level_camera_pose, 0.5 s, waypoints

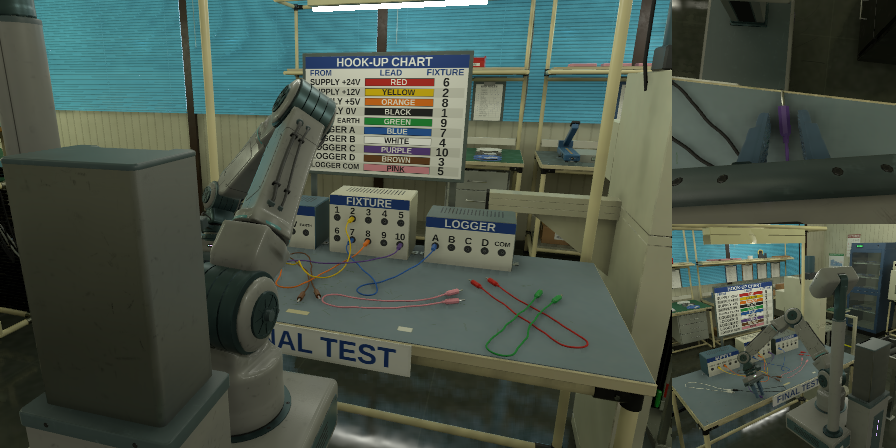R -280 450 986, -7 87 -49, -99 -1 12, 28. Base. Camera 466, 0 28 96, 100 0 0
R430612496493587451401499512028 B500500500

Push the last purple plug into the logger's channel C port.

R430612500493587450401499512000
